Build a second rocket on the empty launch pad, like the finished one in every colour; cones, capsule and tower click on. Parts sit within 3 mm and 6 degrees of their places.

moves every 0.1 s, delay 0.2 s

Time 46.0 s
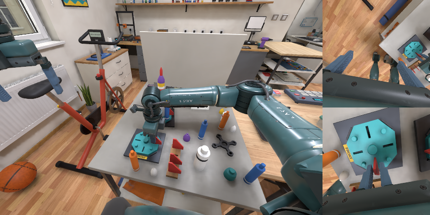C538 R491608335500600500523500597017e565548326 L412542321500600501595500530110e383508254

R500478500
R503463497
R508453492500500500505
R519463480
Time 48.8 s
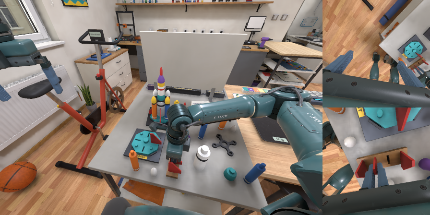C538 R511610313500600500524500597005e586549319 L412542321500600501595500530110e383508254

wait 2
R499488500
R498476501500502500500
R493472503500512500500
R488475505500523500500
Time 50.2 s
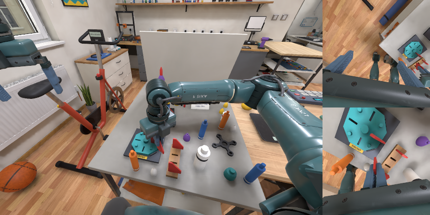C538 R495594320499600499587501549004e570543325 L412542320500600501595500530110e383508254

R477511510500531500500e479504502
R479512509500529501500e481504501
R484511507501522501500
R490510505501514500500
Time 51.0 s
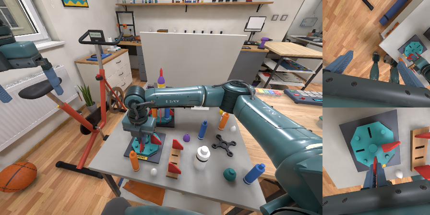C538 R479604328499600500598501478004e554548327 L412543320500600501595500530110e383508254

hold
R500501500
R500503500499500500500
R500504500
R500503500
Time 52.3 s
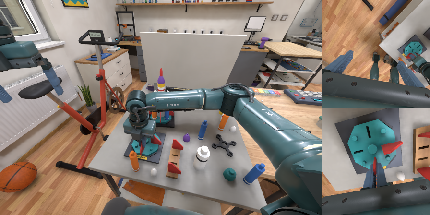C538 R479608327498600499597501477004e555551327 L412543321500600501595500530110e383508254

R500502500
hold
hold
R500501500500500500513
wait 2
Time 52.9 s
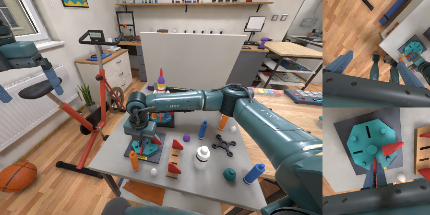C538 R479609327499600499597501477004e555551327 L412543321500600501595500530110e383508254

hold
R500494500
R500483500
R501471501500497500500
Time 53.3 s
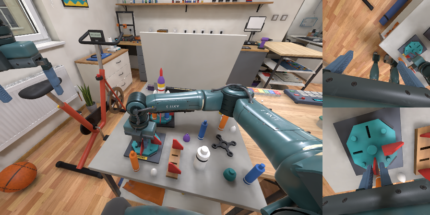C538 R479609327499600499597501477017e555551327 L412543321500600501595500530110e383508254

R504462501500493500500
R508462501500486500500
R514470501500477499500
R520481502500471499500
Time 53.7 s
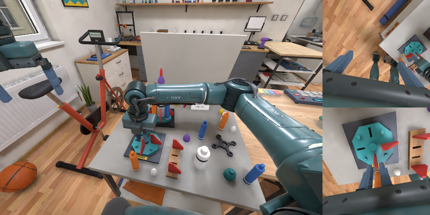C538 R480597328498600500598502482017e556546327 L412543321500600501595500530110e383508254

R525490502500469500500
R528498502500468500505
R528503502499468500500
R527507502499469500500
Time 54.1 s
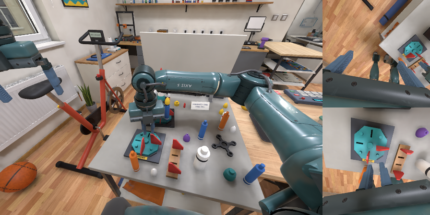C538 R489588328499600500597501523017e563541327 L412543321500600501595500530110e383508254

R527509502500469500500
R528509502500468500500
R528509502500468500500
R526510502500470500500
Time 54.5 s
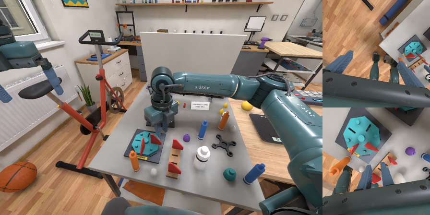C538 R501590329499600499576501565022e576542324 L412543321500600501595500530110e383508254

R524511501500471500500
R518511501500476501500
R510513501500484500500
R504511500500492500500
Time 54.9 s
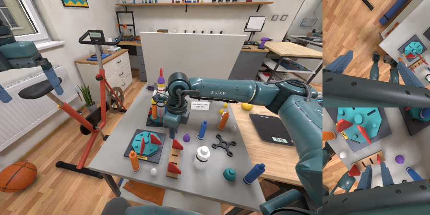C538 R513595330499600500534501594022e589545318 L412543321500600501595500530110e383508254

R501505500500497500500
hold
hold
R500507501
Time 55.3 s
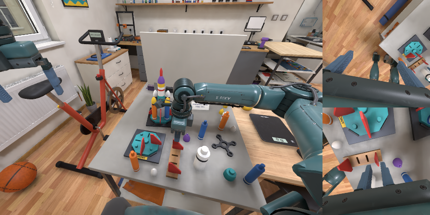C538 R515599330499600499523501597022e590546317 L412543321500600501595500530110e383508254

R500515501501501499500
R500521500
R500523500
R500520500
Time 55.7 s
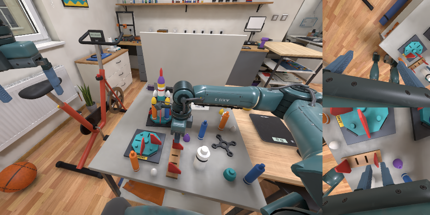C538 R515603330500600500523500597022e589548317 L412543320500600501595500530110e383508254

R500515500e500503500
R500508500
hold
hold
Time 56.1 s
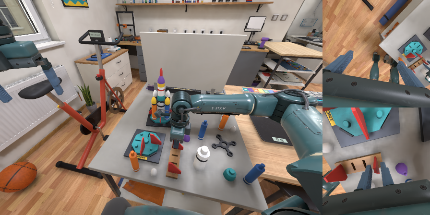C538 R515610330500600500523500597022e589550317 L412543321500600501595500530110e383508254

R500500500500500500478
hold
hold
hold
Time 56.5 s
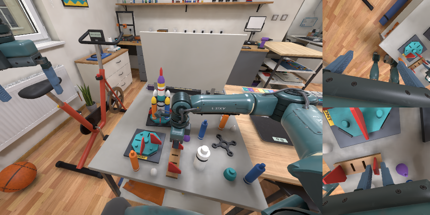C538 R515611330500600500524500597018e589550317 L412542321500600501595500530110e383508254

hold
hold
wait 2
R500487500
R499473501500498500500
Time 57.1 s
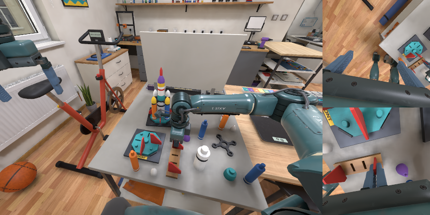C538 R515611330500600500524500597004e589550317 L412542321500600501595500530110e383508254

R496465503500489500500
R492462505500479500500
R486464508500471500500
R481469510500467500500
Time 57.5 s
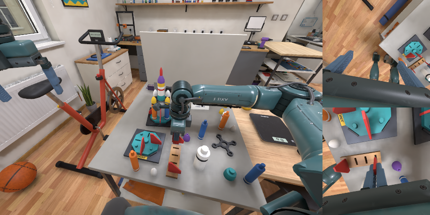C538 R513596331499600501507499600004e587544319 L412542321500600501595500530110e383508254

R476476513500466500500
R472483515500466500500
R469496516500466500500
R469508517500466500500
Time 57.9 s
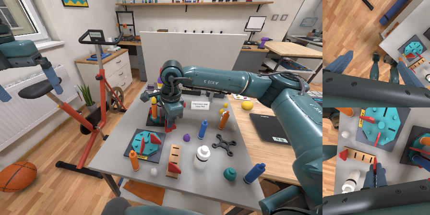C538 R503585337499600500457500590004e577540324 L412542321500600501595500530110e383508254

R472519515500466500500e473506506
R476526513500466501500e478506504
R478528511501467501500e478510503
R480527510501470501500
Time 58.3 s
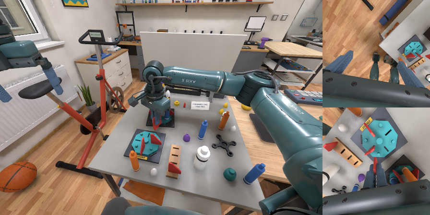C538 R492591343500600499421500562004e566541326 L412543320500600501595500530110e383508254

R485522508500477501500
R491517505500485500500
R496509502501493500500
hold
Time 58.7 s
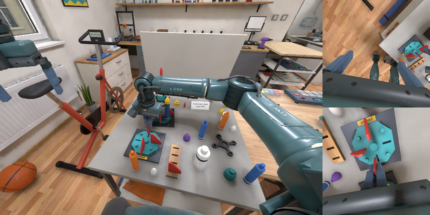C538 R484602347499600500403499524004e557546327 L412542321500600501595500530110e383508254

R500500500500500500500
hold
hold
hold
R500502499
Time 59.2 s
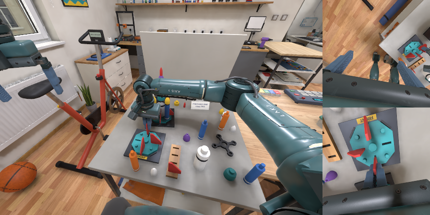C538 R484603347499600500403499523004e556546327 L412542321500600501595500530110e383508254

R500504499
R500505499
R500504499
R500504499
R500505500
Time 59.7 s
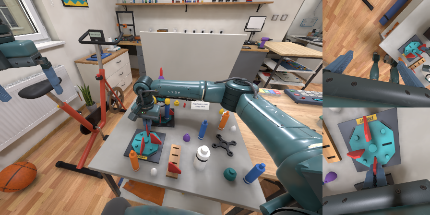C538 R484604347499600500403499523004e556547327 L412542321500600501595500530110e383508254

R500505500
R500504500
R500504500
R500505500
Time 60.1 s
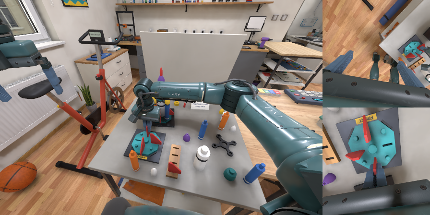C538 R484606347499600500403499523004e556548327 L412542321500600501595500530110e383508254

R500505500
R500504500
hold
R500502500499500501500
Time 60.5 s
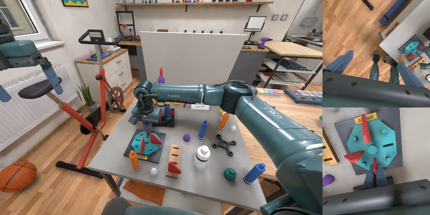C538 R484608347499600500403499523004e556549327 L412542321500600501595500530110e383508254

hold
hold
R500500500500500500500
hold
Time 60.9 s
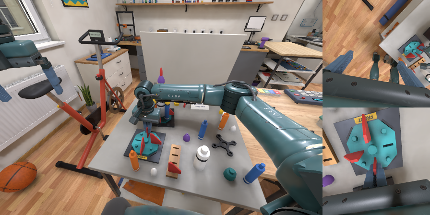C538 R484608347499600500403499523004e556549327 L412542321500600501595500530110e383508254

hold
hold
R500500500500500500513
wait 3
R500499500
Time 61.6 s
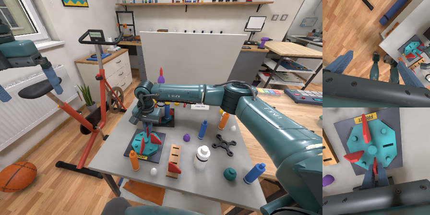C538 R484608347499600500403499523017e556549327 L412542321500600501595500530110e383508254

R500490500
R500477500500499500500
R502464497500494500500
R505457493500488500500
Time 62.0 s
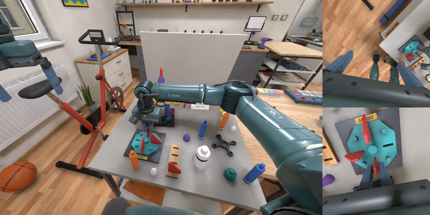C538 R484605346499600500403499522017e557547327 L412542320500600501595500530110e383508254

R511463484500479500500
R516476475500470499500
R519491469500466499500
R521503466499465500505
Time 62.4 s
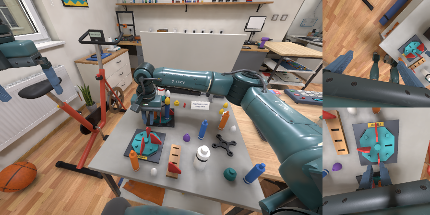C538 R486590343498600500400498504017e560541327 L412542321500600501595500530110e383508254

R522510465499465500500
R521512465500465500500
R521513465500465500500
R521513465499465500500
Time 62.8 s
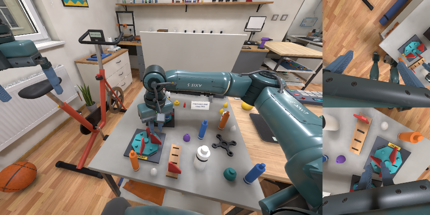C538 R495589328499600500412499453022e570541325 L412542321500600501595500530110e383508254

R520512467499466499500
R519512468500468499500
R515510474500474500500
R511506482499481500500
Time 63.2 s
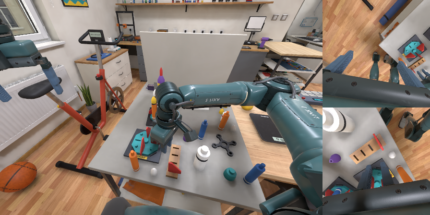C538 R505595311499600500454500411022e580545322 L412542321500600501595500530110e383508254

R506503490499489500500
hold
hold
R500508500500501500500
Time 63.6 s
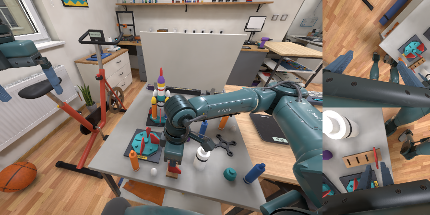C538 R509598305499600500477500403022e583546321 L412542321500600501595500530110e383508254

R500516501
R500521501501501500500e499507499
R500524500
R500521500
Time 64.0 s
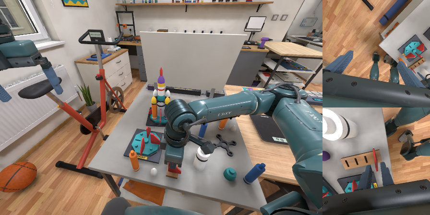C538 R509603305499600500476500403022e583548321 L412542320500600501595500530110e383508254

R500515500
R500508500
hold
hold
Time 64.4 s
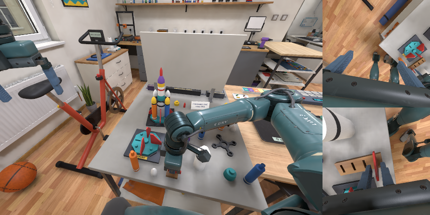C538 R509611305499600501476500403022e583552320 L412543320500600501595500530110e383508254

R500500500500500500478
hold
hold
hold
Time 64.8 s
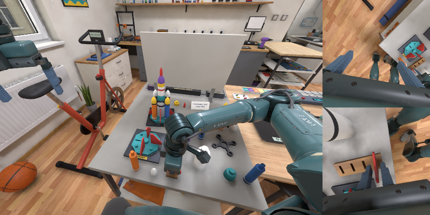C538 R509611305499600501476500403013e583552320 L412543321500600501595500530110e383508254

hold
hold
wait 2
R499487501
R499475501500502500500
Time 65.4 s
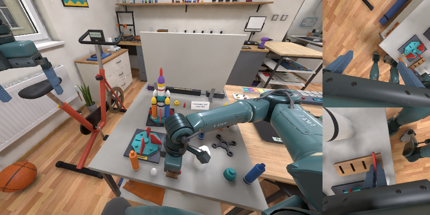C538 R509611305499600501476500403004e583552320 L412543321500600501595500530110e383508254

R497472503500511499500
R495475505500520499500
R492479508499527500500
R491482509500531500500
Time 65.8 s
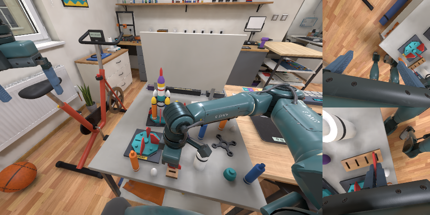C538 R508601306500600501465501406004e582548321 L412543321500600501595500530110e383508254

R489486510500533500500
R487489512500533500500
R486491514500533500500e488492505
R485493514500532500500
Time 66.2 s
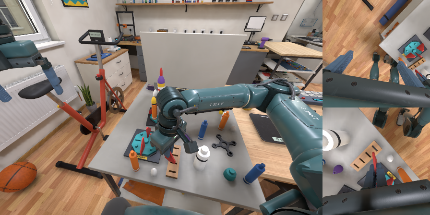C538 R504594310500600500426500433004e578545323 L412543321500600501595500530110e383508254

R485494514501532500500
R485495514501533500500
R485496514500533501500
R485496514500533501500
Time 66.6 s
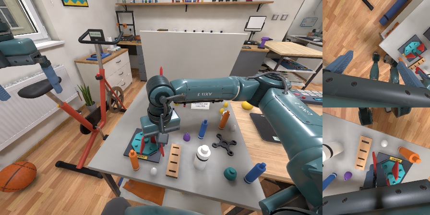C538 R497590317500600500401500483004e570541325 L412541321500600501595500530110e383508254

R485495514501533500500
R485495515501532500500
R484496515500532500500
R484496514500533501500
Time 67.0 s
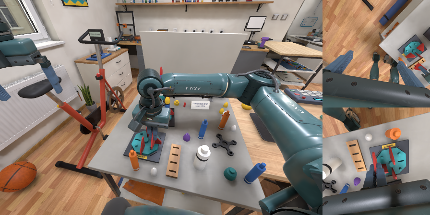C538 R491588322500600500404500527004e566540326 L412542321500600501595500530110e383508254

R485496514501533501500
R485496514501533500500
R485497514500533500500
R485499515500532500500
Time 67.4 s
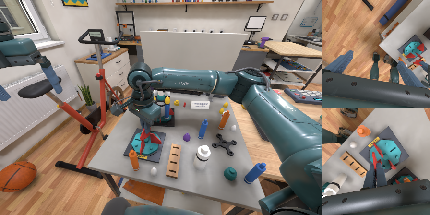C538 R484586329499600500429499570004e559540327 L412542321500600501595500530110e383508254

R485503514500532500500
R485507513501533500500
R487511512501533501500
R489514511501532501500
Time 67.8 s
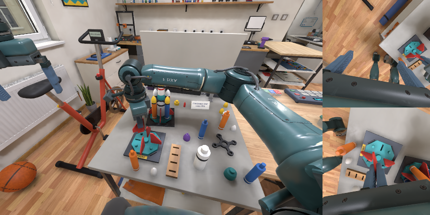C538 R477586335500600500472500596004e552539328 L412542320500600501595500530110e383508254

R491521508500527500500
R493526506500521500500
R496527503500512500500
R499523501
